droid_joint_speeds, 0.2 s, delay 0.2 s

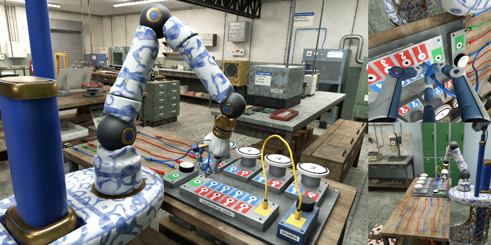R joints -1 19 -55 131 39 59 -126, 304 -156 982, 10 35 -93, 69 65 32, 10, tips 0 -15 143, 11 4 145, -12 4 145. Torso joints 570. Base. Camera -373 -610 1363, 74 62 -26, 64 -76 3

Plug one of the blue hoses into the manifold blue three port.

[0.83, 0.47, 0.39, -0.23, 0.93, 0.35, -0.77, 0.96, 0.000, 0.000, 0.000, 0.000, 0.000, 0.000, 0.000, 0.000, 0.000, 0.000, 0.000, 0.000, 0.00]
